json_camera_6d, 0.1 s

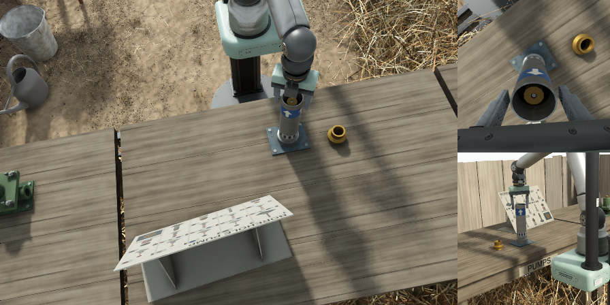R 175 -143 1071, 8 45 89, 95 25 -21, 72. Base. Camera 1124, -8 -45 -89
{"arm": {"position": [0.175, -0.143, 1.071], "rotation": [0.318, -0.858, 0.404, 0.945, 0.252, -0.208], "gripper": 0.072}, "base": [0.000, 0.000, 0.000]}

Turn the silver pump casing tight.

{"arm": {"position": [0.175, -0.143, 1.071], "rotation": [-0.120, -0.883, 0.454, 0.990, -0.142, -0.014], "gripper": 0.072}, "base": [0.000, 0.000, 0.000]}
